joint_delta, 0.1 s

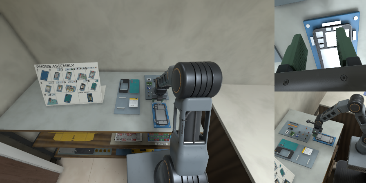R joints 5 26 114 -1 29 3, 504 -37 74, 18 -3 -98, -11 -99 0, 48. Torso joints 513. Base. Head -6 47. Camera 19 158 691, 68 -7 -73, -11 -99 0

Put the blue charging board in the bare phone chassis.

R483566373496554520494
